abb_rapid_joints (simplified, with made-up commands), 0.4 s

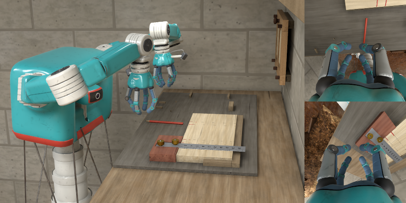R joints 96 61 -60 109 -72 103 -110, 418 -198 180, 0 1 -100, 100 4 0, 33, tips 0 -23 123, 23 0 123, 0 23 123, -23 0 123. L joints 94 63 -55 124 -74 101 44, 369 187 167, 10 1 -99, 76 -65 7, 31, tips 0 22 123, 22 0 123, 0 -22 123, -22 0 123. Torso joints 326. Base. Camera 983 -1556 645, -35 89 -29, 93 35 -3
T_ROB_R: MoveAbsJ [96.0,61.5,-59.5,108.8,-71.5,102.8,-110.5], v10, fine, tool0;
T_ROB_R: g_MoveTo 32.8;
T_ROB_R: Set_thumb [0.0,-22.9,123.3];
T_ROB_R: Set_index [22.8,0.0,123.4];
T_ROB_R: Set_middle [0.0,23.3,123.3];
T_ROB_R: Set_ring [-23.2,0.0,122.9];
T_ROB_L: MoveAbsJ [94.1,63.0,-55.5,124.5,-73.6,100.5,44.4], v10, fine, tool0;
T_ROB_L: g_MoveTo 30.5;
T_ROB_L: Set_thumb [0.0,21.7,122.9];
T_ROB_L: Set_index [21.9,0.0,123.5];
T_ROB_L: Set_middle [0.0,-22.2,123.1];
T_ROB_L: Set_ring [-22.0,0.0,123.0];
Set_torso [325.7];
Set_base [0.0,0.0,0.0];

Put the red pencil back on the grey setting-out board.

T_ROB_R: MoveAbsJ [95.9,61.6,-59.5,109.0,-71.5,102.7,-110.4], v10, fine, tool0;
T_ROB_R: g_MoveTo 32.7;
T_ROB_R: Set_thumb [0.0,-22.8,123.2];
T_ROB_R: Set_index [22.6,0.0,123.4];
T_ROB_R: Set_middle [0.0,23.2,123.3];
T_ROB_R: Set_ring [-23.0,0.0,122.9];
T_ROB_L: MoveAbsJ [95.1,65.1,-54.4,123.4,-71.3,102.0,42.2], v50, fine, tool0;
T_ROB_L: Set_thumb [0.0,22.0,122.8];
T_ROB_L: Set_index [22.1,0.0,123.5];
T_ROB_L: Set_middle [0.0,-22.4,123.6];
T_ROB_L: Set_ring [-22.4,0.0,123.4];
